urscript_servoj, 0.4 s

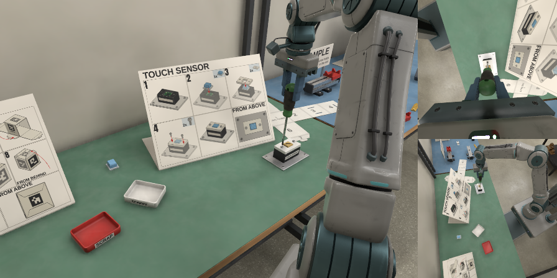R joints 72 29 22 83 -12 70 -120, 365 -459 233, -1 0 -100, 95 -30 0, 31. Torso joints 459. Base. Camera 29 374 636, 50 -67 -54, -79 -61 2
servoj([1.2483, 0.5129, 0.3921, 1.4518, -0.2081, 1.2182, -2.0953])
rq_move(182)
set_torso([0.459])
set_base([0.000, 0.000, 0.0000])

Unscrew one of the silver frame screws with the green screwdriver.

servoj([1.1185, 0.4956, 0.1930, 1.4450, -0.1010, 1.2171, -1.2785])
rq_move(195)
set_base([0.000, 0.000, 0.0002])
